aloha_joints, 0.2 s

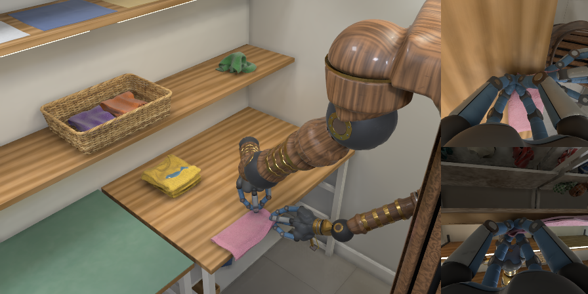R joints -44 -22 8 78 -114 -28 83, 520 -114 13, 94 14 -31, 11 74 66, 8, tips 0 -14 181, 14 -4 181, -3 13 180, -14 3 181. L joints -11 41 -58 41 42 -76 89, 618 -111 22, -14 0 -99, -71 -70 10, 1, tips 0 12 177, 7 1 180, 1 -9 177, -14 -1 177. Torso joints 579. Base. Camera -220 915 1196, 59 -59 -55, -72 -70 -3
[-0.184, 0.718, -1.014, 0.719, 0.741, -1.320, 1.562, 0.01, 0.000, 0.012, 0.177, 0.007, 0.001, 0.180, 0.001, -0.009, 0.177, -0.014, -0.001, 0.177, -0.767, -0.385, 0.131, 1.361, -1.982, -0.495, 1.452, 0.04, 0.000, -0.014, 0.181, 0.014, -0.004, 0.181, -0.003, 0.013, 0.180, -0.014, 0.003, 0.181, 0.579, 0.000, 0.000, 0.000]

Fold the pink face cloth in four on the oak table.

[-0.152, 0.708, -1.030, 0.770, 0.735, -1.344, 1.507, 0.00, 0.000, -0.015, 0.158, -0.037, 0.000, 0.140, 0.000, 0.030, 0.144, 0.026, 0.000, 0.145, -0.706, -0.390, 0.101, 1.393, -1.982, -0.468, 1.348, 0.00, 0.000, -0.004, 0.175, 0.001, 0.000, 0.173, 0.000, 0.000, 0.174, 0.000, 0.000, 0.173, 0.580, 0.000, 0.000, 0.000]
